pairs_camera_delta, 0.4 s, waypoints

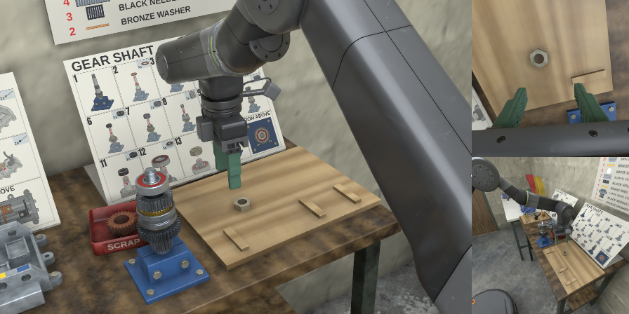R -15 27 975, 6 87 49, 34 45 -83, 62. Camera 614, -6 -87 -50

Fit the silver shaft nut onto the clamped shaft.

position x=+25 y=+33 z=+50 rotation rx=+0.3 ry=+0.0 rz=+0.1
